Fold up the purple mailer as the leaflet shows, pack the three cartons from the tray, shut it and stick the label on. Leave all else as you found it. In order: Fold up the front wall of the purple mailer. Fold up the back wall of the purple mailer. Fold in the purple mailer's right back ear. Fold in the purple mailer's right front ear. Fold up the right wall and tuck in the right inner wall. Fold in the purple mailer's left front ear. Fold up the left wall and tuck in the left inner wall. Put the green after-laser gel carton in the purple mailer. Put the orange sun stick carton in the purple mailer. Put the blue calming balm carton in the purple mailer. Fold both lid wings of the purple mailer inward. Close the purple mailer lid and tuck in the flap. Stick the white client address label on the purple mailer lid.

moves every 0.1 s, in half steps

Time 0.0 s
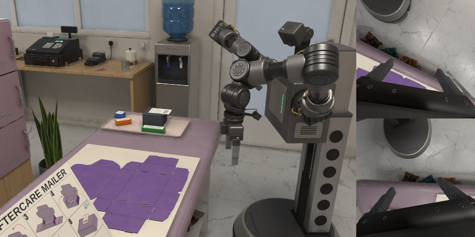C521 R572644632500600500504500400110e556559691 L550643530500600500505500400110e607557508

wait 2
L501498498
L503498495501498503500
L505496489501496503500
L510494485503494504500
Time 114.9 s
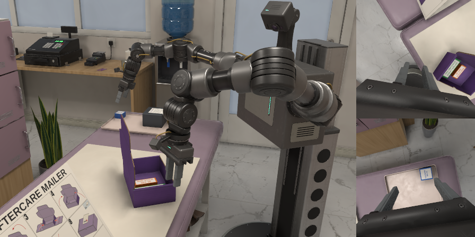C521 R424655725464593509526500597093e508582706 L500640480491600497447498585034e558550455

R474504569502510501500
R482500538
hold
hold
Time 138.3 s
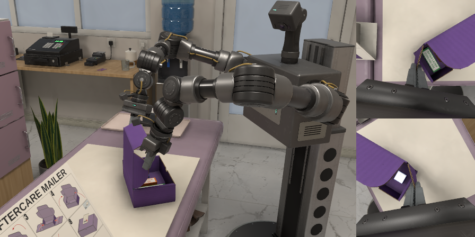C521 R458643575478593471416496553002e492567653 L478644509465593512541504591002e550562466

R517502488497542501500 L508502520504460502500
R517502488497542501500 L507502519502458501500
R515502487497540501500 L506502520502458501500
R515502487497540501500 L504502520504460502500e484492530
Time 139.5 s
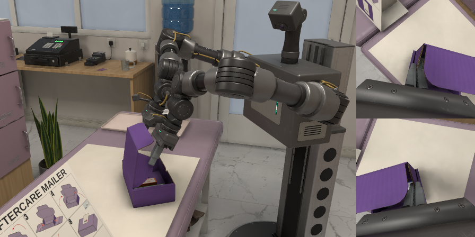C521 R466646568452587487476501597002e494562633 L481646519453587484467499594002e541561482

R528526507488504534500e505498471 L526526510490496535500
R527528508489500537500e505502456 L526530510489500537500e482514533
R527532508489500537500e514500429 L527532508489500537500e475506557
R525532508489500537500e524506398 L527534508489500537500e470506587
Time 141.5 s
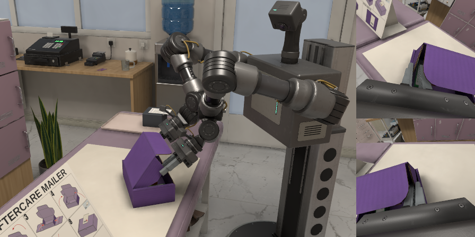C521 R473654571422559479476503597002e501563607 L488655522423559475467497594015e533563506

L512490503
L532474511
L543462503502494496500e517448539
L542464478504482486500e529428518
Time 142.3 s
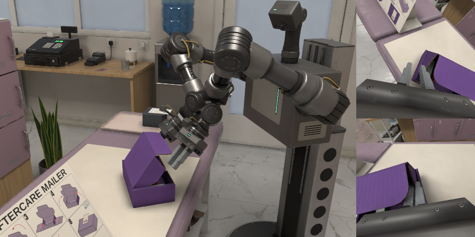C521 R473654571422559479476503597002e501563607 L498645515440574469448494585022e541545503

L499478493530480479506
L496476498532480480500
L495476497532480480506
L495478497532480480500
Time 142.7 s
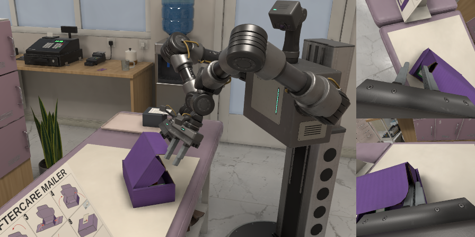C521 R473654571422559479476503597002e501563606 L497640514455587479435485574034e548542488

L496478498531482481505
L496478498531482481500
L496476500531480481506
L496476500532480480500
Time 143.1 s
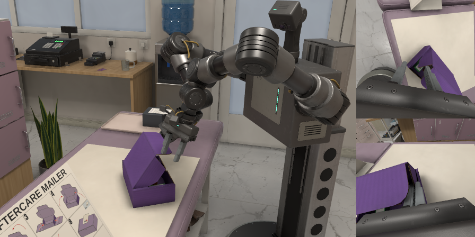C521 R473654571422559479476503597002e501563606 L496636514469595493424480561045e553543478

L495476502532480480505
L495476502529478481500
L492480507524474483500e503504495
L490488517516468485500
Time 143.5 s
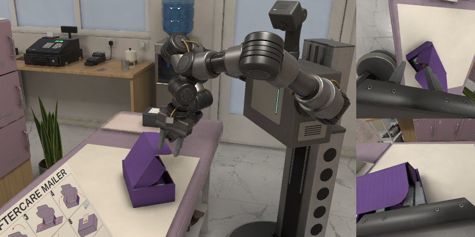C521 R473654571422559479476503597002e501563606 L495632515481598507412480544050e555544473

L485494526509464486500
L483500532502462487500
L482502533499462488503
L484502534499460488500
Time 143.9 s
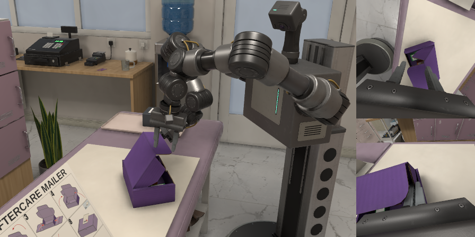C521 R473654571422559479476503597002e501563606 L492632521488599504403488520051e549545481

L484502534499460488500
L484502534497460488500
L484504534497462488500
L484506534499462488500
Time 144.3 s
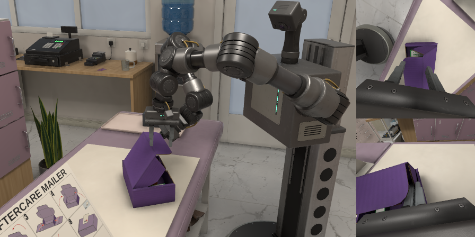C521 R473654571422559479476503597002e501563606 L488632528496600501400496493053e543548492

L485514533500462491500
L485530531499464493500
L489532523499474497500
L494520513
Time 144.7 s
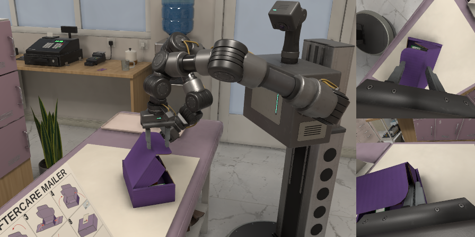C521 R473654571422559479476503597002e501563606 L486637533500600500404500472053e538553501

L498504504500496500500
hold
L501500498
hold
hold
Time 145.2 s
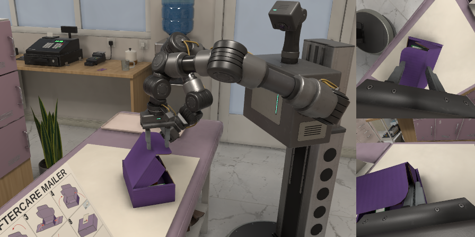C521 R474654571422559479476503597002e501563607 L486637533500600500404500471053e538554501

hold
L499500497
hold
hold
hold
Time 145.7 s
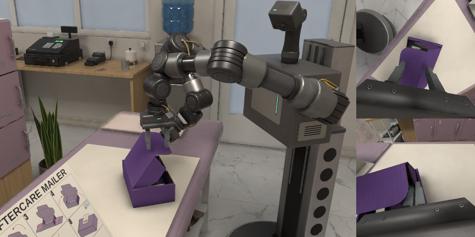C521 R474654571422559479476503597002e501563607 L486637533500600500404500471053e538554501

R506490505500484500514
R515478511500468500500
R522470519501464498500
R524472529502470496500e467498635
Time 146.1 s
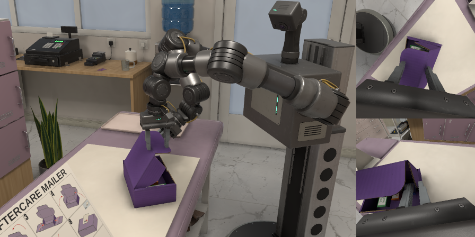C521 R476651572427559467461503592016e497560619 L486637533500600500404500471053e538554501

R515474543503480493500e469510654
R499478562505490489511 L500504500499500502503
R482476580507498486500 L504516502
R471472590509504482516 L507530503498500504505
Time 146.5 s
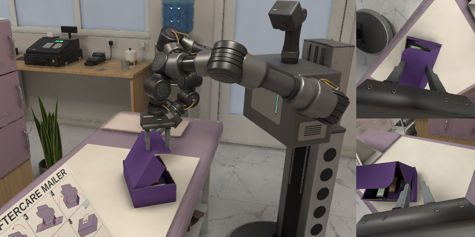C521 R476647584434565464454502589027e494561649 L486638533499600500404499471057e537554501

R464468600509508480500 L510540502499500506500
R462466604507512477508 L508542502498500508503e497516483
R469474607497518479500 L504544500498500508500e498516486
R481484606488526483500 L504542500498500510500
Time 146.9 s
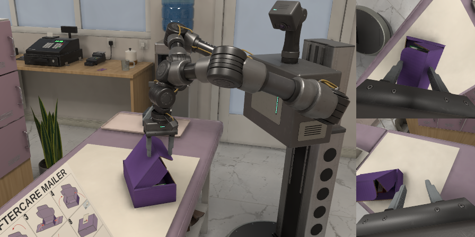C521 R470640604441575471461506592049e501560679 L487646534495600499404494471065e537557497

R496496598480530486500e550522610 L503542499495500515500
R501502587477532489500e550528599 L500536500492500521495
R507506579475532492500e551538593 L501532498492500527500
R507508579474532494497e558544592 L500528500490500531489
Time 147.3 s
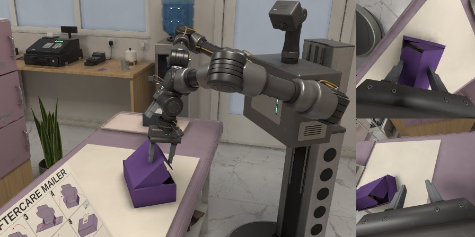C521 R470640622441575471482522596049e511566699 L488653534481598494406480472061e537560495

R507506579472532493500 L500524500490500535500
R507506579473532492500 L498520499490500535491
R508506577473532492500 L496518498490500535500
R510506578475532492500 L496518498488500534492
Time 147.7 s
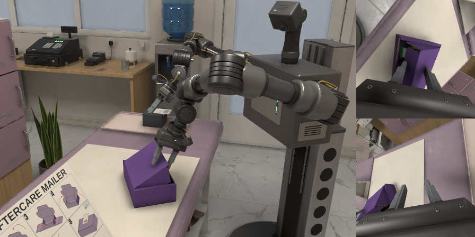C521 R471641637438573471504540591046e525576717 L488657534459590488414457474046e536562495

R511506578475532492500 L495518497487500536500
R514506578475530492500 L496516498489500532500
R515506576474532494500 L502516501495500515500
R515506571474530494500 L506516501502500496500
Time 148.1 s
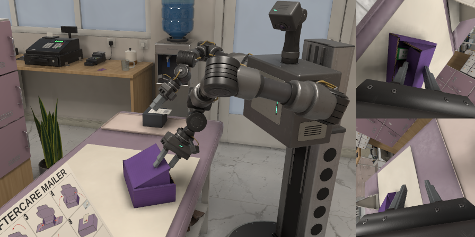C521 R474643653435571471525555580046e543589729 L487659534442579482424439477039e534565500

R511506547483520494500 L506512501
L504506500
hold
R499500497502500501500
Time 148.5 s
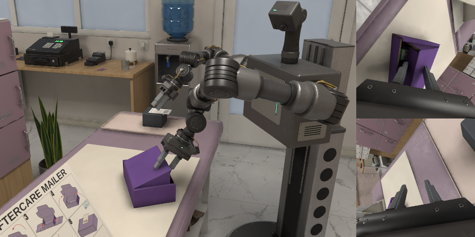C521 R475643658435570472533560573046e550594732 L488661534445582484422442476040e534565499

hold
hold
hold
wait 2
R510502529490512498497 L506506501503500484507e503492493
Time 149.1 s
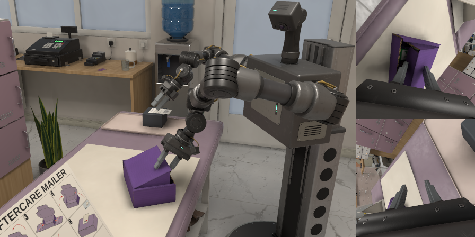C521 R475643658434570472533560573046e550594732 L488661534445582484422442476040e534565499

R518504560478524494497 L511510501507500470517
R526504576472532493500e596574521 L515510501510500465500
R528506577472532493500e592574511 L514512502512500466513
R529506574475532492500e588568506 L518518504512500466500
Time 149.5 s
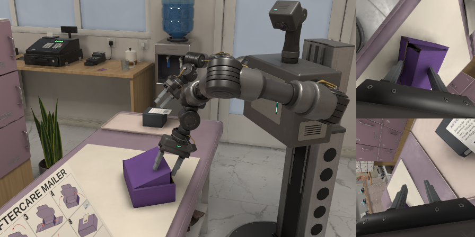C521 R480644671432568473547569555043e566606736 L491663535463592489412461474069e535565495

R530508576475532492500e587560499 L518520504512500466506
R533506575475532492500e584554496 L518524504510500469500
R535508576473532492500e581548492 L514526504508500475500
R536506574473530492500e576540490 L510526502505500485500
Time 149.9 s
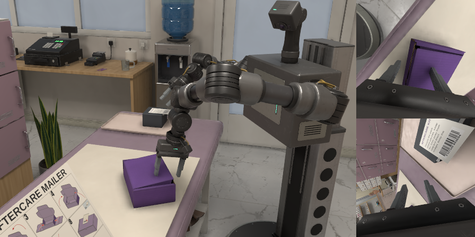C521 R486645686430567476560574530043e583617735 L494667535482598495406481472075e534569493

R536506574475530492500e572534488 L506524501
R536506574475532492500e569532486
R536506574475532492500 L500502500
R534506574475532492500 L500474500499500497500
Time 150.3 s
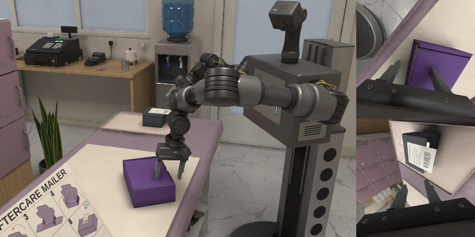C521 R494647701428566479568574503043e597623732 L495669536484599496406484472075e534571493

R532506568475530492500e559490493 L500446500500500496500
R522504546482520496500e544484496 L496430494501508498500
R512502521 L494442488501518498500
L488464483501528498500
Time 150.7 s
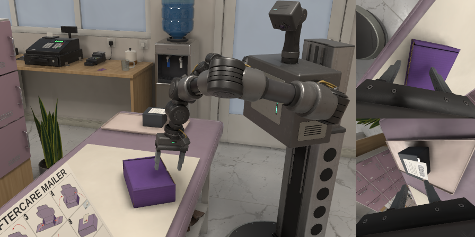C521 R498648711428566480569571484043e605622731 L494658535486599497404485477075e536563492

L482484478501536498500
L483494476500538500500
L483494476500540500500
L484494477500540500500
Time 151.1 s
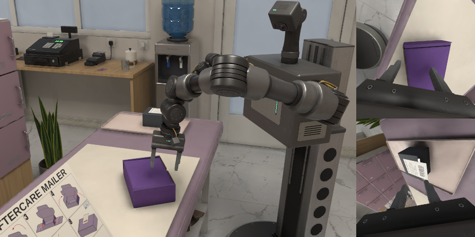C521 R498648711428566481569571485043e605622731 L491656531486599500401486502075e538561489

L483496474500540500500
L483496476500538500500
L484496477499538502500e507490490
L484496477499540502500e508488493
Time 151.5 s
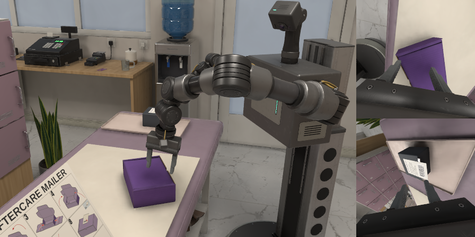C521 R498648711428566481569571485043e605622731 L488655526487599504405486528075e539560486

L484496477500540500500
L484496477500540500500
L484494477500538500500
L485494475500538500500
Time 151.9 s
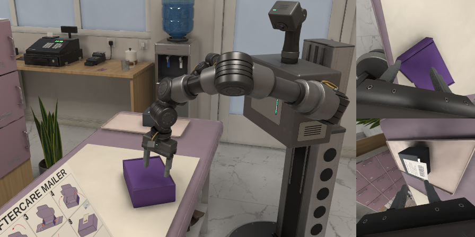C521 R498648711428566481569571485043e605622731 L484654521488599507416486553075e541559485

L485496475500538500500
L484496477502540501500
L484496477500540500500e499510493
L484496477500540500500
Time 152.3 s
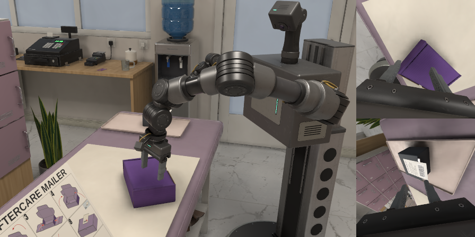C521 R498648711428566481569571485043e605622731 L481653517491599510433486573075e541559484

L485496475500538500500
L485496475500538500500e498508499
L486494478500538500500e495512502
L486496478500540500500e494512504
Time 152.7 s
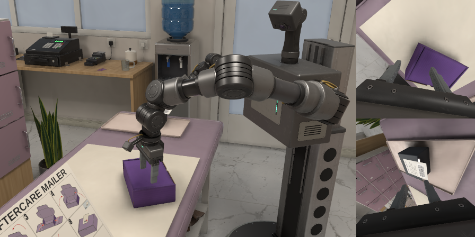C521 R498648711428566481569571485043e605622731 L478652512494599513455486588075e540561484

L486496478500538500500e496510505
L490498484500524500500
hold
hold
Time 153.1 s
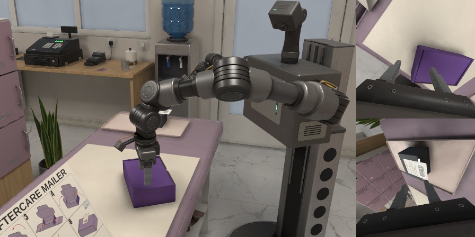C521 R498648711428566481569571485043e605622731 L476652509496599514471486595075e539563485

hold
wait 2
R499500497
hold
hold
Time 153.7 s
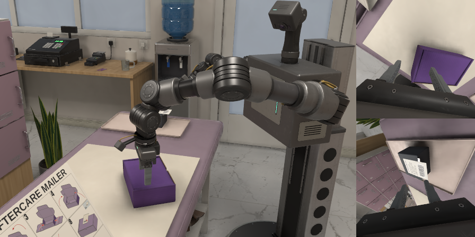C521 R498648710428566481569571485043e605622731 L476652509496599514471486595075e539563485

R500500500
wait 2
R492524498 L503500499500500500481
R482550496 L503500499500500500463
R477562493501500498500
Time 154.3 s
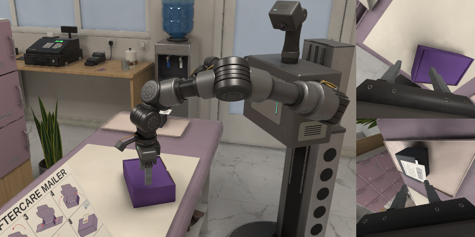C521 R496654710428566481569571485043e605624730 L477652509496599514471486595065e539563485

R477560493e484530492 L499500502499502502460
R477550493 L500500500499502502461
R477540493 L502500501500500500460
R477530493 L502500501500500500471
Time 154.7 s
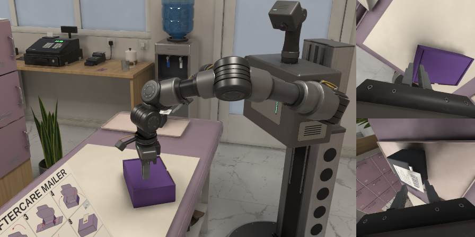C521 R491663709428567481569570485043e601629729 L477652509496599513471486595007e539562485

R477522493
R484506497
R495488497
R501476498
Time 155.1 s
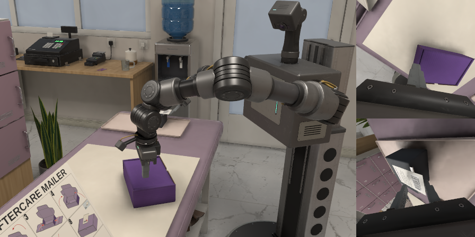C521 R488664708428567481569570485043e598629730 L477652509496599513472486595000e539562485

R503474499
hold
R500494500
hold
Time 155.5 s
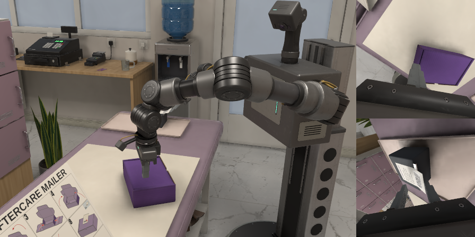C521 R489661708428567481569570485043e598627731 L477652509496599513472486595000e539562485

R500498500500500500460
R500498500500500500460
R500500500500500500461
hold
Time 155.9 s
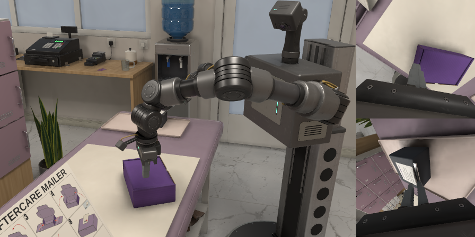C521 R489661708428567481569570485003e598627731 L477652509496599513472486595000e539562485

hold
hold
hold
hold
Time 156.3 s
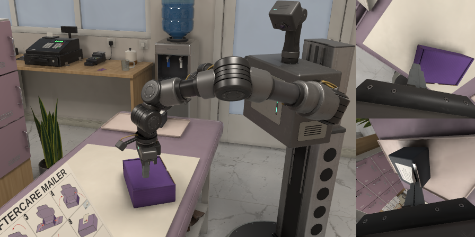C521 R489661708428567481570570485000e598627731 L477652509496599513472486595000e539562485

hold
hold
R488476503e485496504
R478452505
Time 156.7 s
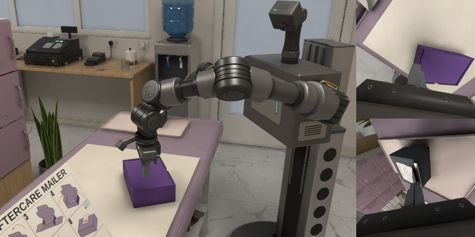C521 R488659708429567481570570485000e597626731 L477652509496599513472486595000e539562485

R468426507
R470422499
R474418475502498501500e452460517
R477428445500496500500
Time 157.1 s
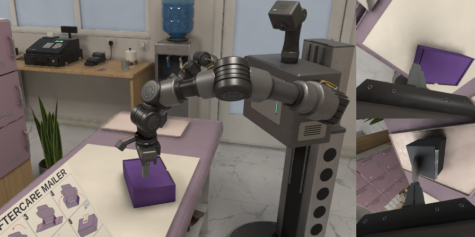C521 R482644706428567480570570486000e589618735 L477652509496599513472486595000e539562485

R481454414500492500500
R485480391501490498500
R489496378501488498500e433462506
R490498376501488498500e423458503
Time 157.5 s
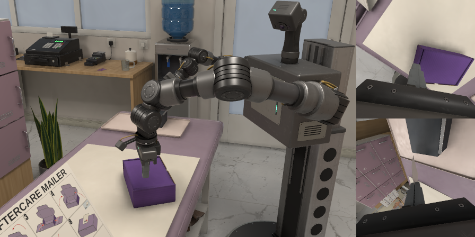C521 R479640685430568476571570490000e576610736 L477652509496599513472486595000e539562485

R492500377499488497500e415450497
R491500379499488497500
R493502379499488497500
R491502379499488497500
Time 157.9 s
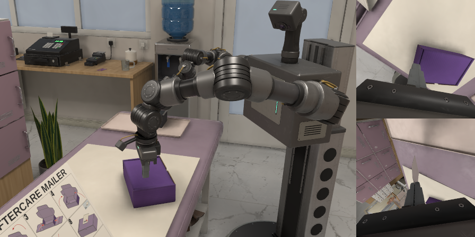C521 R477640661433569471573569496000e558598735 L477652509496599513472486595000e539562485

R492500377499488497500
R492498377501488498500
R492500377501486498500e375424423
R492500377498486499500e383430411
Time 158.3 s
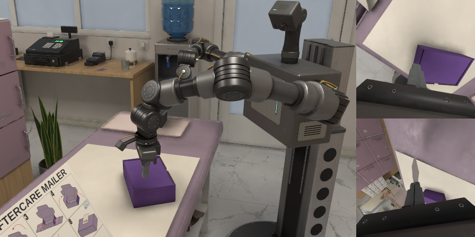C521 R476640637437570466574567502000e533582723 L477652509496599513472486595000e539562485

R490500380498488499500
R491500379499488497500
R491500379501488498500
R491498379501488498500
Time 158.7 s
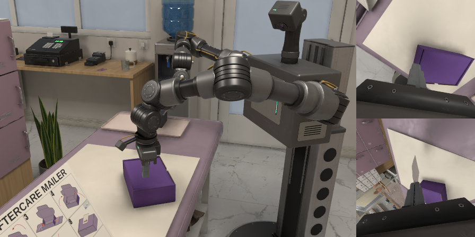C521 R473640613441570461574567508000e512571702 L477652509496599513472486595000e539562485

R493500379499488497500e431464379
R493500379499488497500
R493500379498488499500
R493500379500488500500
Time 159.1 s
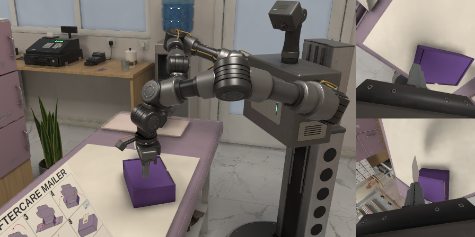C521 R472640589445571456574566514000e499566679 L477652509496599513472486595000e539562485

R491500379501488498500
R493498379499488497500e475492393
R493498379499488497500e482496394
R494502382498490499500e486502398
